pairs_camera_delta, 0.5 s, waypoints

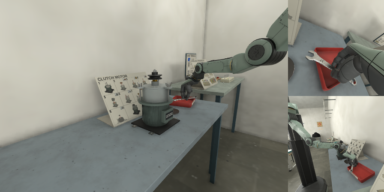R 317 13 1025, 0 96 28, -25 -27 93, 11, tips 20 42 148, 30 72 150, 10 72 150, -13 51 67. Base. Camera 337, -4 -97 -24

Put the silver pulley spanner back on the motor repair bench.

position x=-88 y=-135 z=-114 rotation rx=-0.5 ry=-19.7 rz=-5.1 grip=-11 thumb thumb_x=+5 thumb_y=+36 thumb_z=-17 index index_x=-3 index_y=-19 index_z=-8 middle middle_x=-2 middle_y=-19 middle_z=-9 ring ring_x=+0 ring_y=-1 ring_z=+1 | base forward=+0 left=+0 turn_left=+0.0
